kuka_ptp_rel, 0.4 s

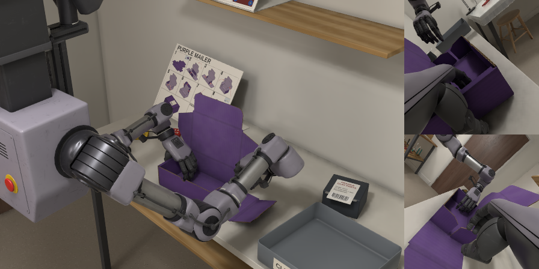R joints 37 13 76 69 -98 -77, 599 -197 872, 16 32 -93, 3 94 33, 29, tips 15 25 124, 22 69 125, 5 69 125, -13 69 122, -33 70 110. L joints 40 -7 61 34 -95 -82, 590 95 776, 3 -4 -100, 2 100 -4, 69, tips 17 -3 124, 24 -88 125, 5 -87 125, -14 -83 122, -35 -82 109. Torso joints 561. Base. Camera -556 -1067 1872, 64 58 -50, 67 -75 -2

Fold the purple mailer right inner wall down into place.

R: PTP_REL {A1 3.32, A2 0.21, A3 -12.45, A4 -8.20, A5 -2.16, A6 -4.86}
R: GRIP(56.5)
R: SET_thumb({thumb_x 0.0, thumb_y -9.3, thumb_z 0.0})
R: SET_index({index_x 1.0, index_y 9.2, index_z 0.0})
R: SET_middle({middle_x 0.0, middle_y 9.2, middle_z 0.0})
R: SET_ring({ring_x -0.9, ring_y 10.0, ring_z 0.1})
R: SET_little({little_x -2.2, little_y 8.9, little_z 0.1})
L: GRIP(68.6)
